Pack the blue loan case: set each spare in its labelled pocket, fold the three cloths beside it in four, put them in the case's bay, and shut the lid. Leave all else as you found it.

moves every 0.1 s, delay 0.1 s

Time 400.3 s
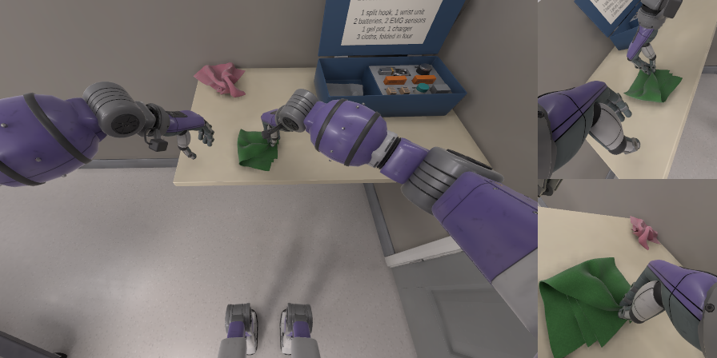C559 R502625359500600500456500590000t514535625i519549625m504549626r488547622e571570290 L454608337500600500443500418040t515481625i521426625m504426625r487426622e389550264 E500560

R500488496500503500500
R500486495500503500500
R500486494500504500500
R500486494501504500500
R500486494501504500500
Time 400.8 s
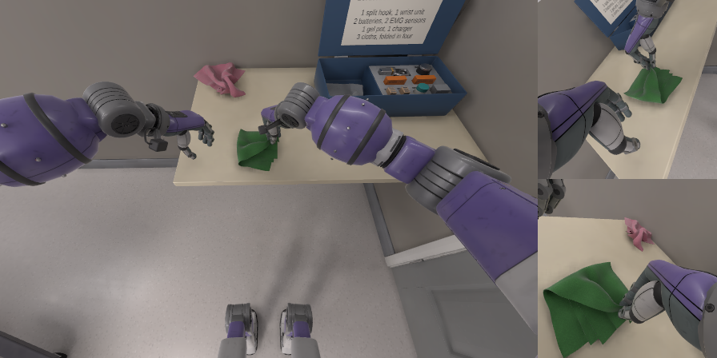C559 R502618357500600500462500592000t514535625i519549625m504549626r488547622e573569289 L454608337500600500443500418040t515481625i521426625m504426625r487426622e389550264 E500560

R500486493501504500500
R500486493501504500500
R501486493502504501500
R501486493502504501500
R501488493501503500500
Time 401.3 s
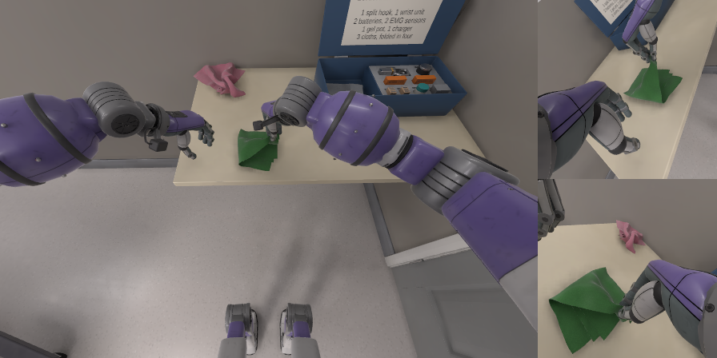C559 R502611353499600503469497595000t514535625i519549625m504549626r488547622e576569289 L454608337500600500443500418040t515481625i521426625m504426625r487426622e389550264 E500560

R501488493501503500500e504496501
R501490495501503500500
R500493496
R499496498500501500500
hold
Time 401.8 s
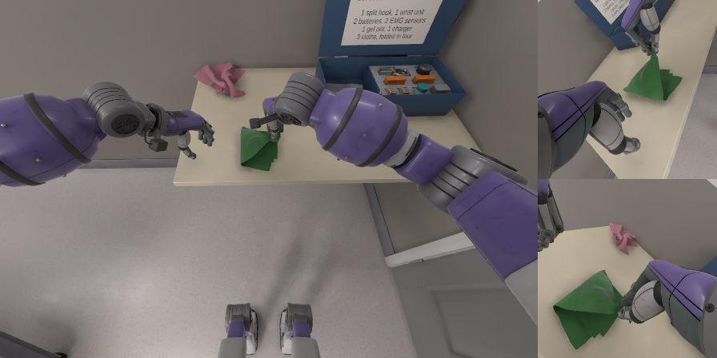C559 R503605350499600505473495596000t514535625i519549625m504549626r488547622e577568289 L454608337500600500443500418040t515481625i521426625m504426625r487426622e388550264 E500560

R500500500
hold
hold
R500496499501500501500
R500491498502501501500
R501486497503502501500
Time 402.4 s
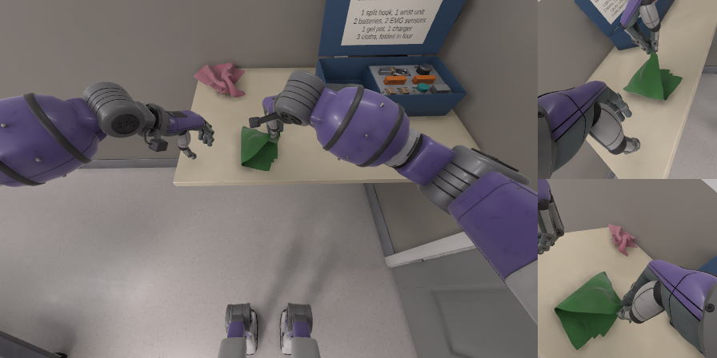C559 R503604350498600506474494596000t514535625i519549625m504549626r488547622e577568289 L454608337500600500443500418040t515481625i521426625m504426625r487426622e389550264 E500560

R501482497503503500500
R501480497504503500500
R501478496504503501500
R503479496504503501500
R503479497504503501500
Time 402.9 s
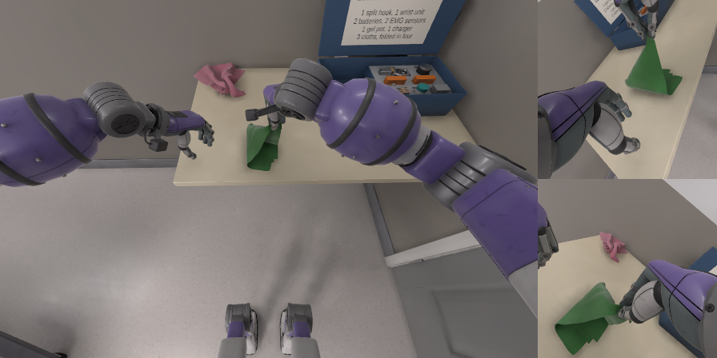C559 R504593348497599513479486597000t514535625i519549625m504549626r488547622e578566289 L454608337500600500443500418040t515481625i521426625m504426625r487426622e389550264 E500560

R503478497504503501500e504493503
R503478497505502501500e504492503
R504479497505501500500e505493502
R507480497504502501500
R509479498504502501500
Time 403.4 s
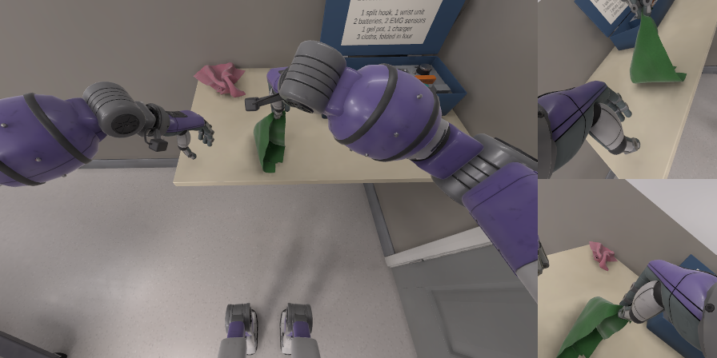C559 R506581347496597522484478596000t514535625i519549625m504549626r488547622e581563290 L454608337500600500443500418040t515481625i521426625m504426625r487426622e389550264 E500560

R509480498505501500500
R509481498505501500500
R510483499504501501500
R509486499503501501500
R506490499
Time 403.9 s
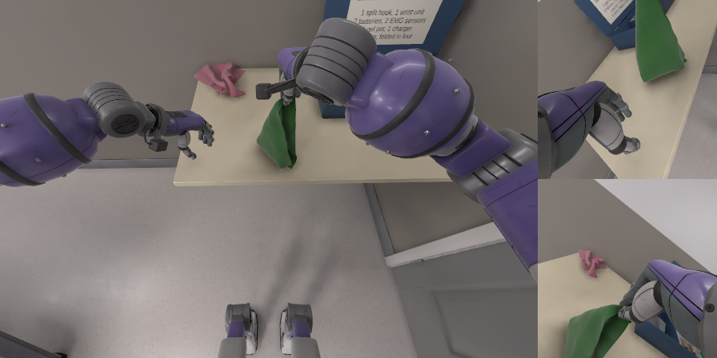C559 R511572346495595530486470594000t514535625i519549625m504549626r488547622e585560289 L454608337500600500443500418040t515481625i521426625m504426625r487426622e388550264 E500560

R503495500501500500500
hold
hold
hold
hold
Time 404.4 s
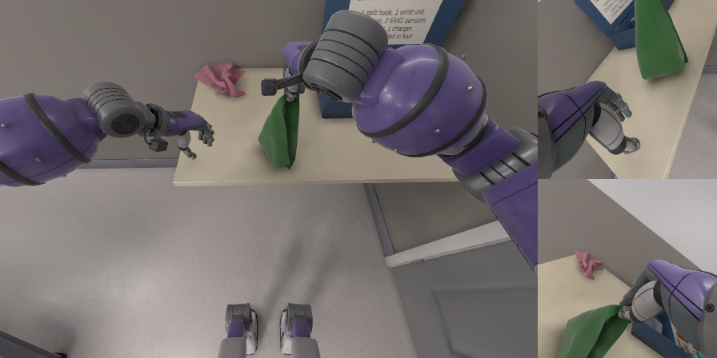C559 R512570346495595530486469594000t514535625i519549625m504549626r488547622e586560289 L454608337500600500443500418040t515481625i521426625m504426625r487426622e389550264 E500560

hold
hold
hold
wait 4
R500496500501500500500
R500492501502500500500
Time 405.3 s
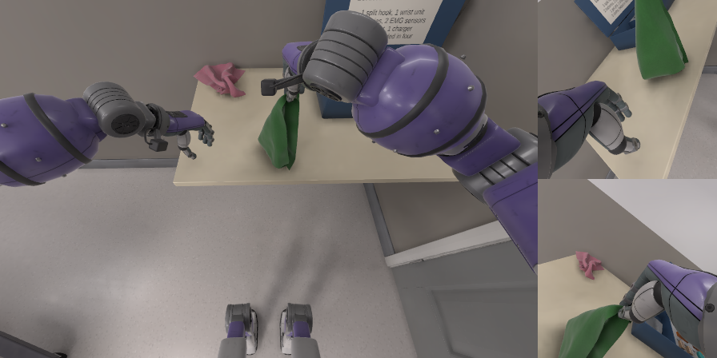C559 R512570346495595530486469594000t514535625i519549625m504549626r488547622e586560289 L454608337500600500443500418040t515481625i521426625m504426625r487426622e389550264 E500560

R500488502503500500500
R500486502503500501500e501492504
R500483502503500501500
R500482502504500500500
R500481502504500500500
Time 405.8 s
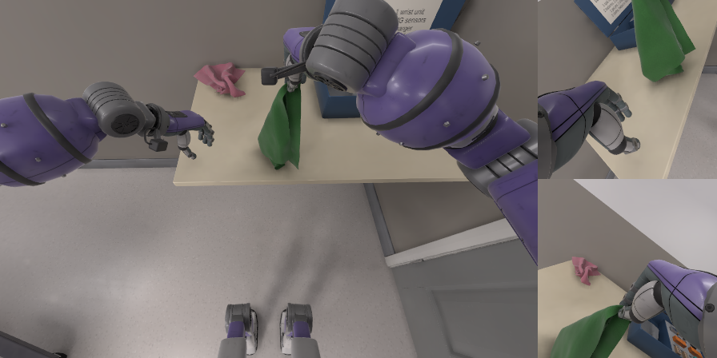C559 R512563348494593536486464592000t514535625i519549625m504549626r488547622e586556291 L454608337500600500443500418040t515481625i521426625m504426625r487426622e388550264 E500560

R500482502504500501500
R500482503504500501500
R500482503504500501500
R500483503504500500500
R500484502504500500500
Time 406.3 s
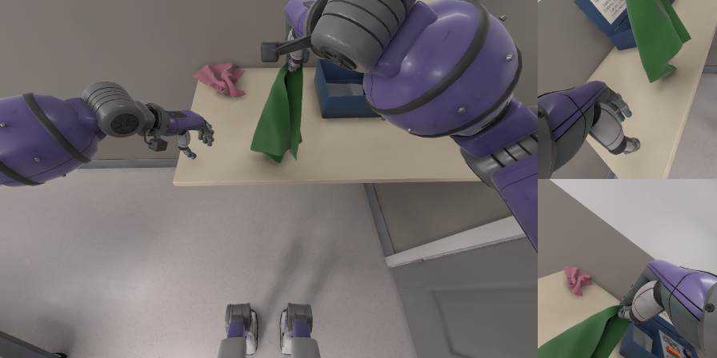C559 R512553349493590542487457589000t514535625i519549625m504549626r488547622e585553293 L454608337500600500443500418040t515481625i521426625m504426625r487426622e388550264 E500560

R501487502503500501500
R501491501502500501500
R500495501
R500498500501500500500
R500500500
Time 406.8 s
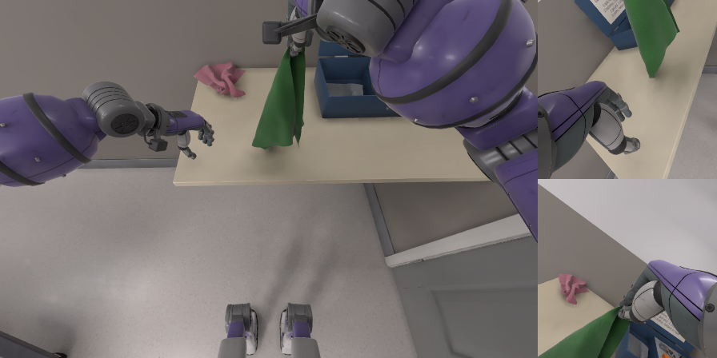C559 R512548350493588546487453588000t514535625i519549625m504549626r488547622e585552294 L454608337500600500443500418040t515481625i521426625m504426625r487426622e388550264 E500560

hold
hold
hold
hold
hold
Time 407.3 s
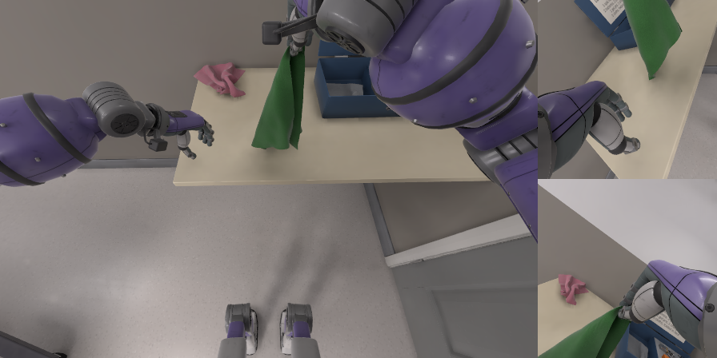C559 R512548350493588546487453587000t514535625i519549625m504549626r488547622e585552294 L454608337500600500443500418040t515481625i521426625m504426625r487426622e388550264 E500560

hold
hold
hold
hold
hold
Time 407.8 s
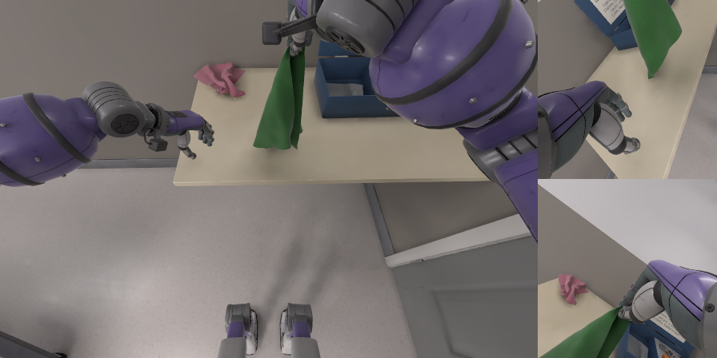C559 R512548350493588546487453587000t514535625i519549625m504549626r488547622e585552294 L454608337500600500443500418040t515481625i521426625m504426625r487426622e388550264 E500560

hold
hold
hold
hold
hold
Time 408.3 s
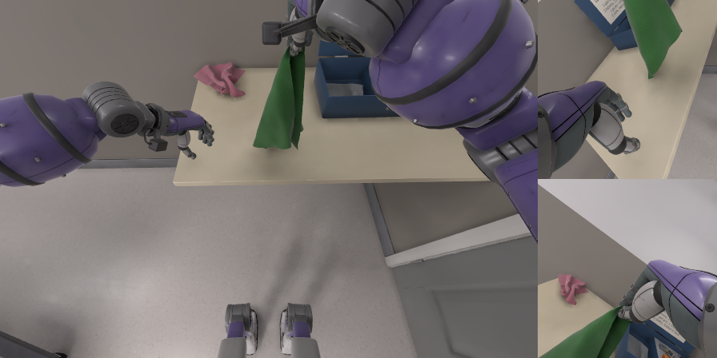C559 R512548350493588546487453587000t514535625i519549625m504549626r488547622e585552294 L454608337500600500443500418040t515481625i521426625m504426625r487426622e388550264 E500560

hold
hold
hold
hold
R493497499500501500500
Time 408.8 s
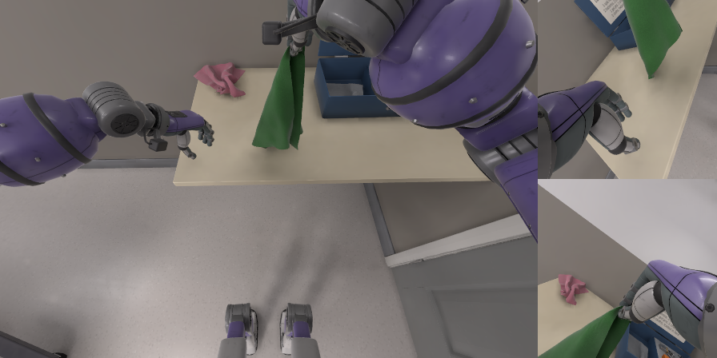C559 R512548350493588546487453587000t514535625i519549625m504549626r488547622e585552294 L454608337500600500443500418040t515481625i521426625m504426625r487426622e388550264 E500560

R486494498501502500500e485495509
R478491497502503500500e477492513
R475491496502504500500
R473492496502505500500
R475494497502505500500
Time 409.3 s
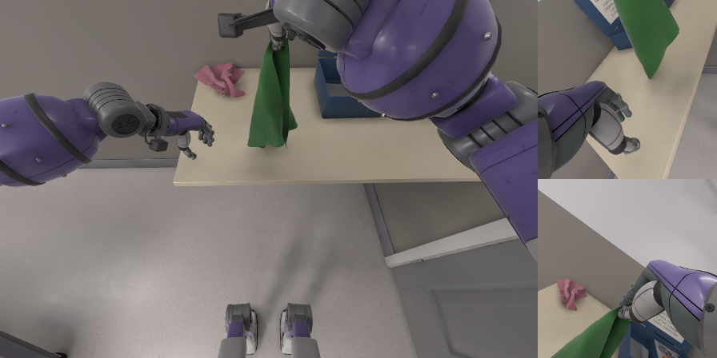C559 R501544349496587549492451587000t515535625i519549625m504549626r488547622e572549300 L454608337500600500443500418040t515481625i521426625m504426625r487426622e389550265 E500560

R480496499503505500500
R485499500503505500500
R492501500502505500500
R498503501500505500500
R503509504499505500500
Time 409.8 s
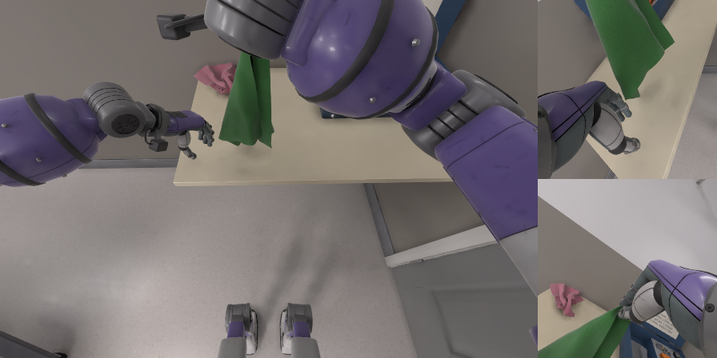C559 R495544349500585552501448585000t515535625i519549625m504549626r488547622e562549303 L454608337500600500443500418040t515481625i521426625m504426625r487426622e389550265 E500560

R505515507498504500500
R508521510497504500500e506507497
R510523511498504501500e507508496
R511524511498505501500e507510495
R511524512498505500500e506510494
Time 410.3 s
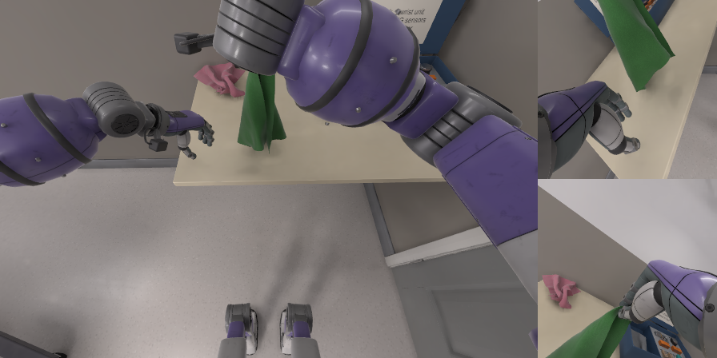C559 R499554353504587549508451587000t515535625i519549625m504549626r488547622e565553301 L454608337500600500443500418040t515481625i521426625m504426625r487426622e388550264 E500560

R510523511498504500500e506509494
R510520510498503500500
R511520510497503500500
R511518510497502501500
R511517510498502501500
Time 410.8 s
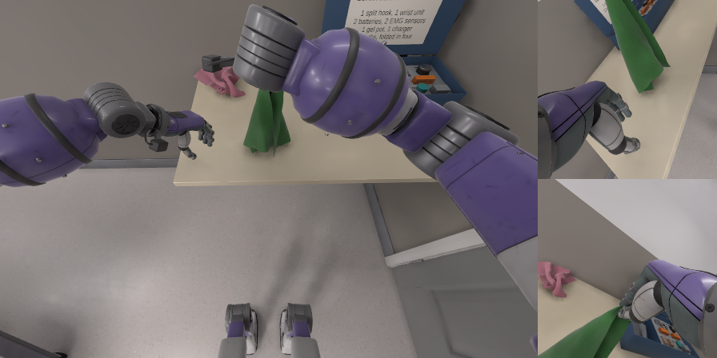C559 R504566359506590544513456589000t515535625i519549625m504549626r488547622e568557298 L454608337500600500443500418040t515481625i521426625m504426625r487426622e389550264 E500560

R512517511498502501500
R512517511497502500500
R513517510497502500500
R513516510498502501500
R513516510498502501500e509502497
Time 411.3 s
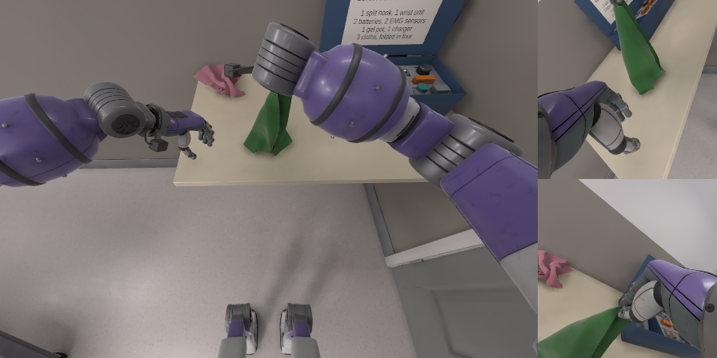C559 R511575364507592540517460590000t515535625i519549625m504549626r488547622e572561295 L454608337500600500443500418040t515481625i521426625m504426625r487426622e389550265 E500560

R514517510498502500500
R514516509498502500500
R514516508497502501500
R514516508497502501500
R515516507497501500500
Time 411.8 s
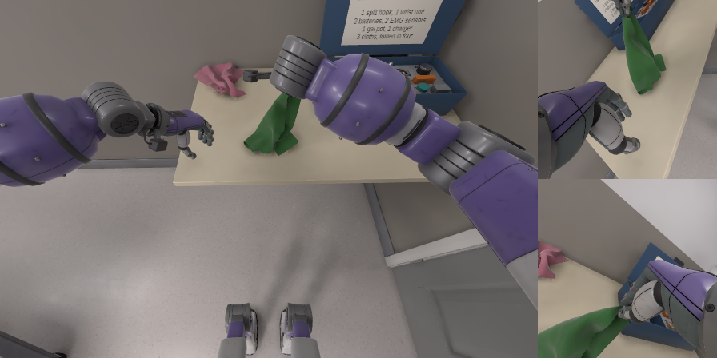C559 R518583369508593535521464591000t515535625i519549625m504549626r488547622e575562294 L454608337500600500443500418040t515481625i521426625m504426625r487426622e388550264 E500560

R515517506497500500500
R515516505497499501500
R515515505497498501500
R517516505496497501500
R516516504496496501500e513497494
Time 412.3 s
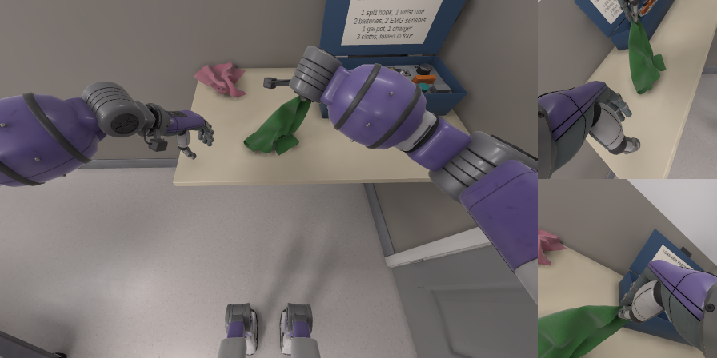C559 R527592372506596529519471594000t515535625i519549625m504549626r488547622e580563290 L454608337500600500443500418040t515481625i521426625m504426625r487426622e388550264 E500560

R517515504496496501500
R517514504496497501500
R517516504496497501500
R517516503496497500500
R516514502496497500500
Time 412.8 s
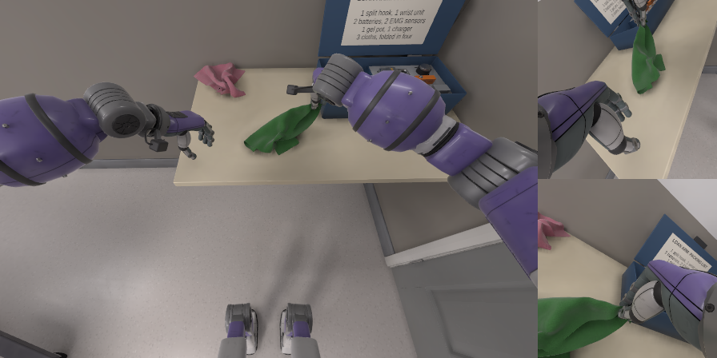C559 R535601374503598522513478597000t515535625i519549625m504549626r488547622e586563287 L454608337500600500443500418040t515481625i521426625m504426625r487426622e389550265 E500560

R516513502496497501500
R513510502497498501500
R510507501498498501500
R505503500
R502501500
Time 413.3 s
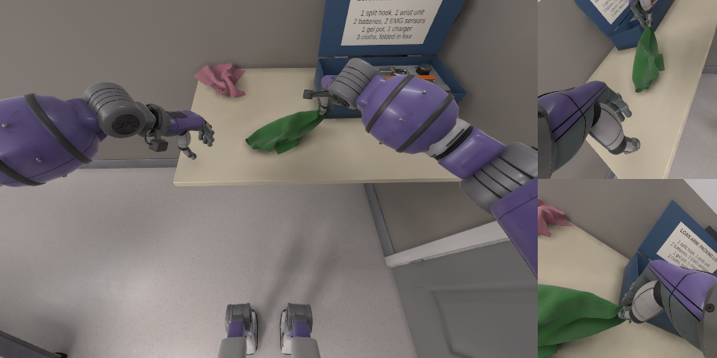C559 R542606374501599517510483598000t515535625i519549625m504549626r488547622e589563285 L454608337500600500443500418040t515481625i521426625m504426625r487426622e389550265 E500560

hold
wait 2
L501500500
L505500501500497500500
L511500503499494500500
L519501504498491501500
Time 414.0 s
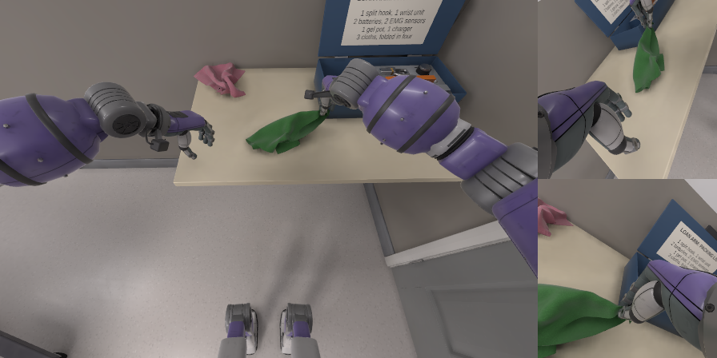C559 R541606374501598517510483598000t515535625i519549625m504549626r488547622e589563285 L456608337500600500445500416040t515481625i521426625m504426625r487426622e390551266 E500560

L525502506498488501500
L530503507499486501500
L532504507499485501500
L534504507498484501500
L534505508498485501500
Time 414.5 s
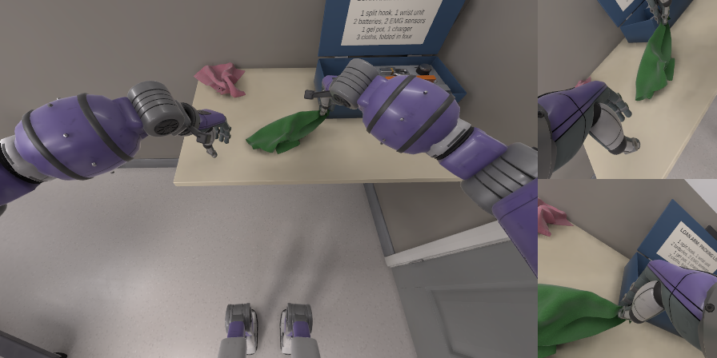C559 R541606374501598517510483598000t515535625i519549625m504549626r488547622e589563285 L470610341499600496467496406040t515481625i521426625m504426625r487426622e403560277 E500560

L536506508498485501500e537513524
L537507508498485501500
L543510509498486501500
R500500500 L543515510498488500500
L532521507498491500500
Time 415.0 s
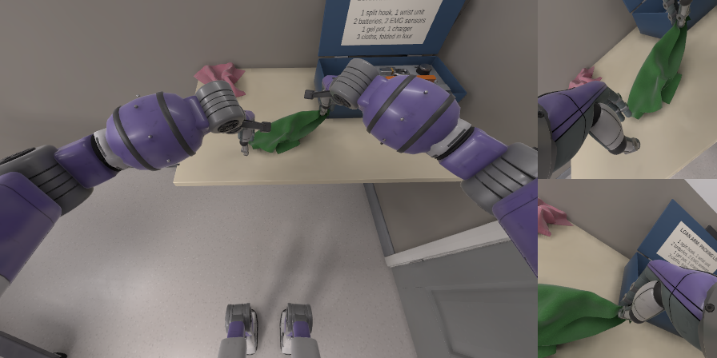C559 R541605374501598517510483598000t515535625i519549625m504549626r488547622e589563285 L491614345499600491493491401040t515481625i521426625m504426625r487426622e425567288 E500560

L516525503499494500500
L505525501500497500500
L501522500e504505497
L499514500500500500500e500502499
hold
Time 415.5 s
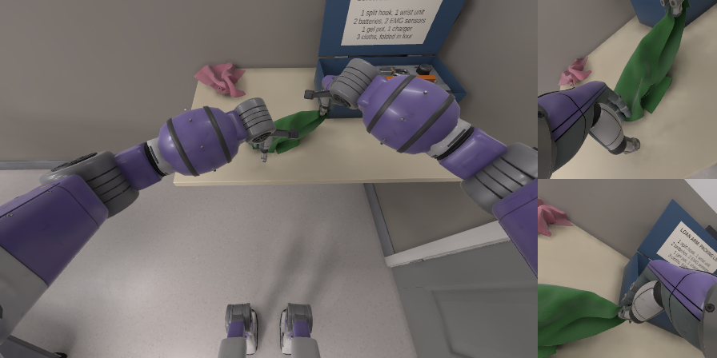C559 R541606374501598517510483598000t515535625i519549625m504549626r488547622e589563285 L497626347500599490501490401040t515481625i521426625m504426625r487426622e432571288 E500560

hold
L500499500
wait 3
L500501500
L500502500
L500502499
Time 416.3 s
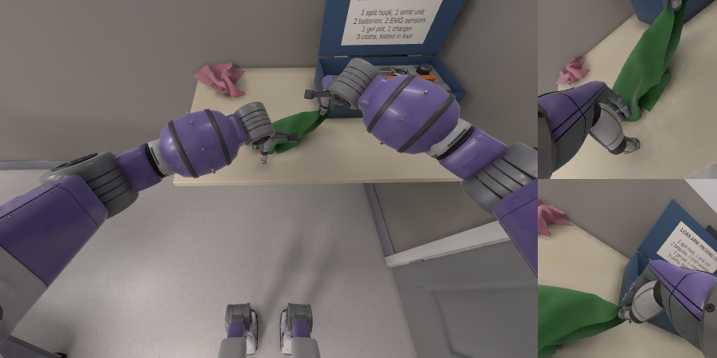C559 R541605374501598517510483598000t515535625i519549625m504549626r488547622e589563285 L497626347500599490501490401040t515481625i521426625m504426625r487426622e432571288 E500560

L500502499
L500502500
L500502500
hold
hold
R498508497
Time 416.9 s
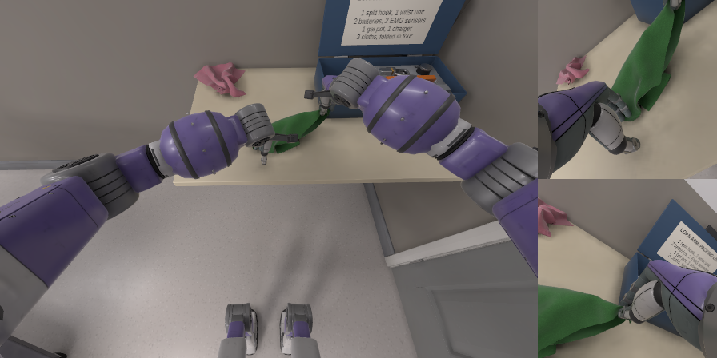C559 R541605374501598517510483598000t515535625i519549625m504549626r488547622e589563285 L497627347500600490501490401040t515481625i521426625m504426625r487426622e432572288 E500560

R496516494
R494520492
R495517493e498505497 Li499499501
R497512495 Lm500500501
hold
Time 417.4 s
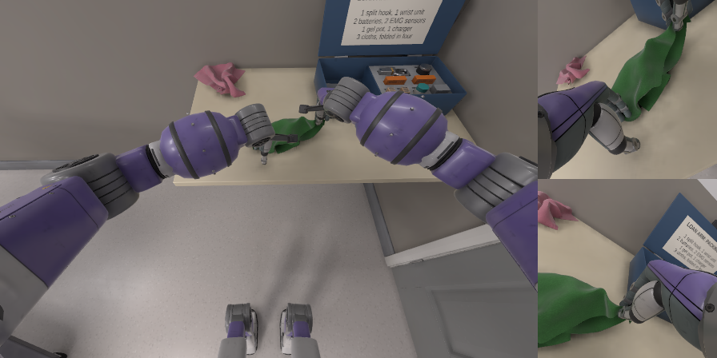C559 R539614371501598517510483598000t515535625i519549625m504549626r488547622e589566283 L497627347500600490501490400040t515481625i521426626m504426625r487426622e432572288 E500560

R500501500
hold
Li501498500m500500499
hold
L499502497
L500502492
L501502489i500499500
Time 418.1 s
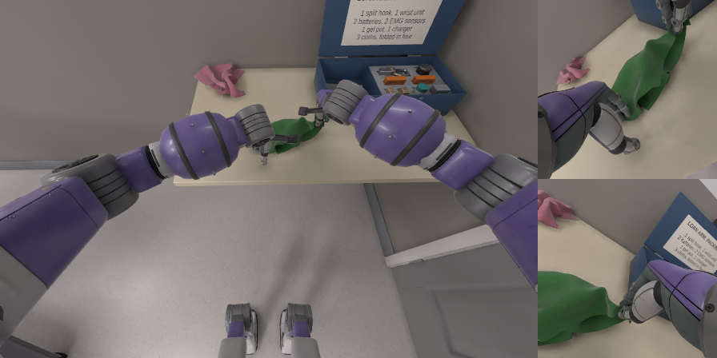C559 R539614371501598517510483598000t515535625i519549625m504549626r488547622e589566283 L497627345500600490501490400040t515481625i521424626m504426625r487426622e432572287 E500560

L501502488
L501502487i500501500
L501501487
L501502487
L501502488i500502500
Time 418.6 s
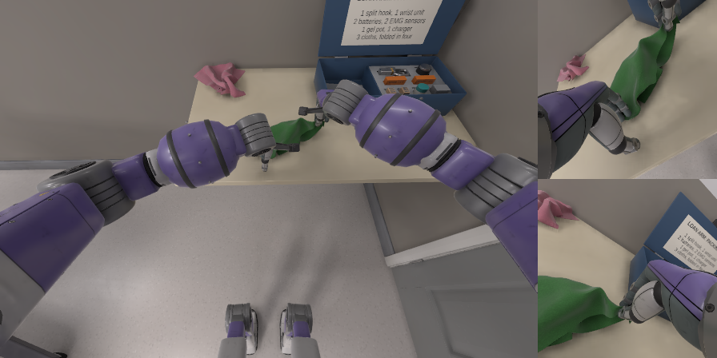C559 R539614371501598517510483598000t515535625i519549625m504549626r488547622e589566283 L498627339500600490501490400040t515481625i521424626m504426625r487426622e430574285 E500560

L501501487
L501501487i500502500
L501502487i500501499
L501502488i500501499
L501501488
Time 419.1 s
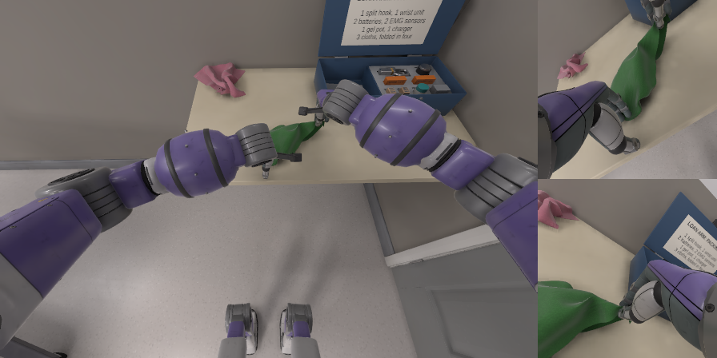C559 R539614371501598517510483598000t515535625i519549625m504549626r488547622e589566283 L499627333500600490501490400039t515481625i521426625m504426625r487426622e429575283 E500560

L501501488
L501501491m500499501
L501501495
Li500500501
hold
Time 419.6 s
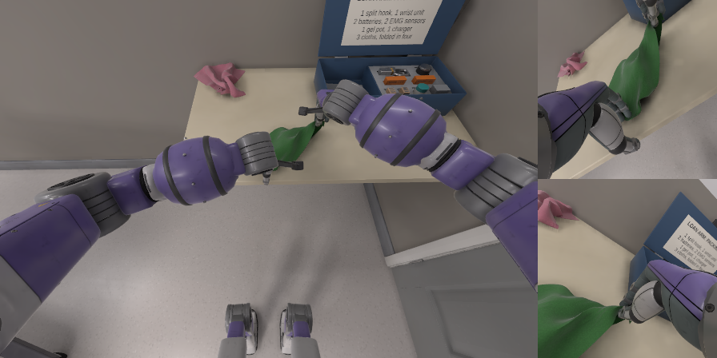C559 R539614371501598517510483598000t515535625i519549625m504549626r488547622e589566283 L499627329500600490501490401040t515481625i521426625m504426625r487426622e428576282 E500560

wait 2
R500500500500497500500 L500497502501497500500t500496500i500503500m500504500r500504500
R500500500500494500500 L500492504502494500500t500495500m500501500r500506500
R501500500500491500500 L502487506503491500500t500498500m500502500r500502500
R501499500500489500500 L503485507504489501500t500496499i500503499m500502499r500504500
R502499500500487500500 L503487507505487501500t500499500i500501500m500502500r500499500
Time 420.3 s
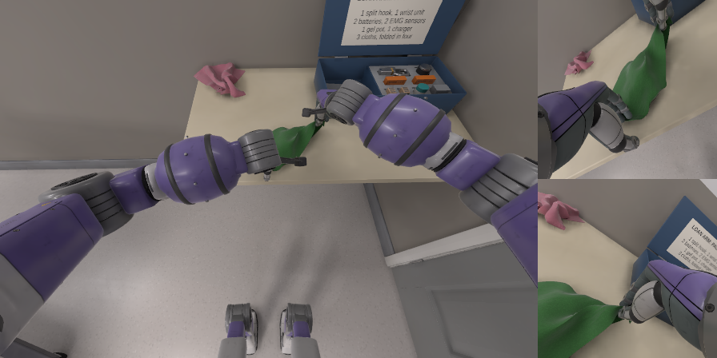C559 R539614371500598517500483598000t515535625i519549625m504549626r488547622e591565282 L499623331501600493511493401034t515477625i521429625m504428625r487430622e431577283 E500560

R502500500500485500500 L503491506505486501500t499500500
R501501500500485500500 L503496506504486502500t500501500
R501500500500485500500 L504498506504485502500e520501505
R501499500500485500500 L505499505504485502500
R502499500500485500500 L505499505504485502500
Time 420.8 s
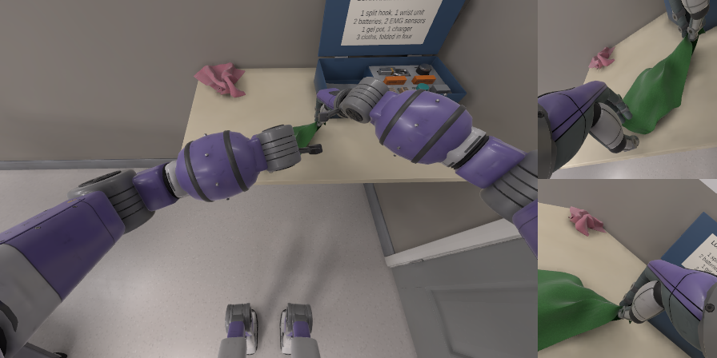C559 R540614371495598517473483595000t515535625i519549625m504549626r488547622e596560282 L501620335499600502537502407032t515476624i521430625m504429625r487429622e441578285 E500560

R501499500500485501500 L506500504503485502500
R502499499500485500500 L506500504503485502500
R502499499500486500500 L507500503503486502500
R501499499500487500500 L506500502503488502500
R501499500500490500500 L505500502503490502500
